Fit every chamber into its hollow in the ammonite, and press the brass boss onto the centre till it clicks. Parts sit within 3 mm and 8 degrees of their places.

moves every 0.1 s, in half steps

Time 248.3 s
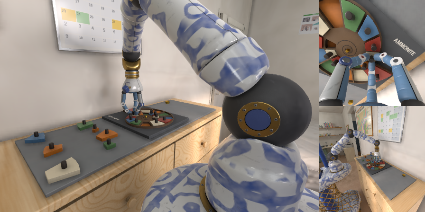C515 R471554423501600500421501561013t500485646i512507646m488507646e492460351

Rt500496500i504502500m494504500
Rt500496500m494503500
R500490500t500497500m498501500
R499476498t500496500i502501500m498501500
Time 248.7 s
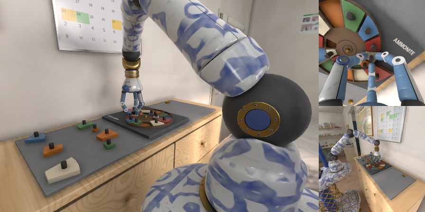C515 R471553423501600500421501561023t500480646i516509646m483510646e492460351

R491466494500502500500t500499500
R478464486m500500501
R457474471500504500500t500501500
R437486456500506500500t500501500e478498467
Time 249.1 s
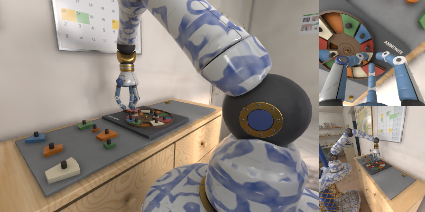C515 R465546419500600500423500563024t500479646i517510646m482510647e492457348

R415494441500508500500i500500501e468502459
R400498430498510501500e466506456
R395500426499510503500
R394500427501510502500
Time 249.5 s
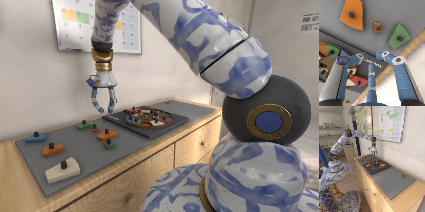C515 R444546405500600500427500568024t500480646i517510647m483510647e485458339

R394500427500510500500
R394500427500510500500
R394500427499510503500
R394500427499510503500
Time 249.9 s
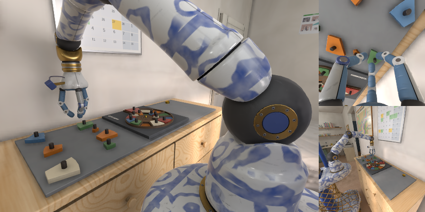C515 R422546389500600500432500574024t500480646i517510647m483510647e477463332

R392500425499510503500e457542471
R397500429501510502500
R413500438501508502500
R434500455498506501500
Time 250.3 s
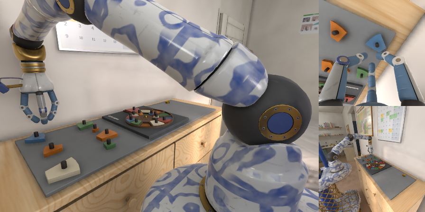C515 R402546375500600500437499578024t500480646i517510647m483510647e468472327

R462500475
R479502487
R494504494501500502500
R500506500
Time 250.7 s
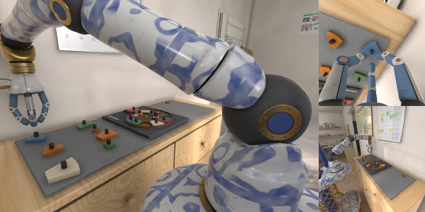C515 R398547373499600500438499578024t500480646i517510647m483510647e466476328

R501504502
hold
hold
hold
R500510500
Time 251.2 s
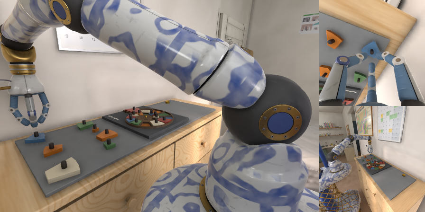C515 R398547373499600500438499578024t500480646i517510647m483510647e466476327

R500522500
R498532501
R498532501
R500530500
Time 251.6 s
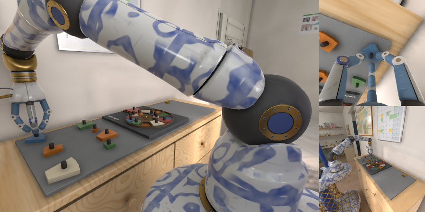C515 R398554373499600500438499578024t500480646i517510647m483510647e465478327

R500524500t500502500i497498499m504498499
R500514500t500505500i495497499m505497499
R500508500i495497500m505497500
Rt500505500i496498500m504498500
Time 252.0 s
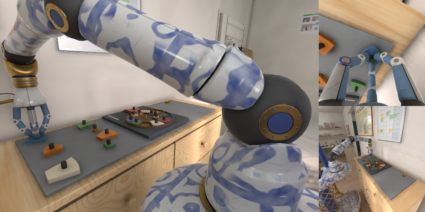C515 R398557373499600500438499578014t500484646i513507647m487507647e465479327

Rt500505500i496498500m504498500
Ri495498500m505497500
Ri496498500m502499500
Rt500502499i497498498m503498498
Rt500505497i493496495m507496495
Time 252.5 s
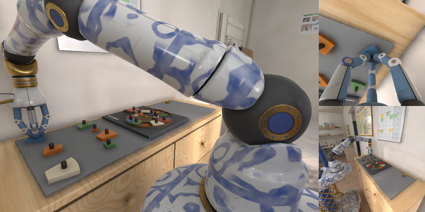C515 R398557373499600500438499578009t500487647i510506647m489506647e465479327

Rt500509496i490494493m511493493
R500492500t500509495
R503480501t500508496
R512464507500498500500
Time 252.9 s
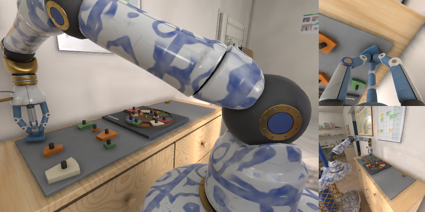C515 R398554373499600500438499578007t500488646i509506646m490506646e465478327

R527452511500492500500
R549450520500484500500
R575454529499476498500
R599468540499468498500e549434498
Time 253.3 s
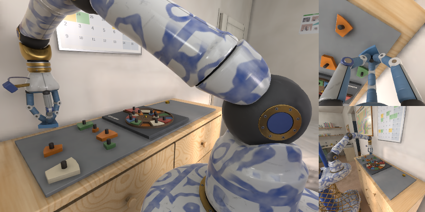C515 R410545378499600500428499569007t500488646i509506646m490506646e471468327

R619482548499462498500e557432503
R624494549500460500500e560438508
R627498550500458500500
R625500551501458497500
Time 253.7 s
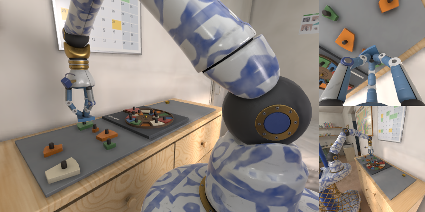C515 R436544388498600500411498546007t500488646i509506646m490506646e484455328

R623498551501458497500
R623498551501458497500
R624500549501460497500
R624500549499460498500
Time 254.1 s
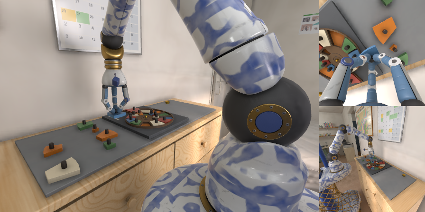C515 R461544398499600500402499518007t500488646i509506646m490506646e496447333

R625500551500458500500
R623498551502458499500e544486523
R624498549502458499500e540490524
R624500549499458498500
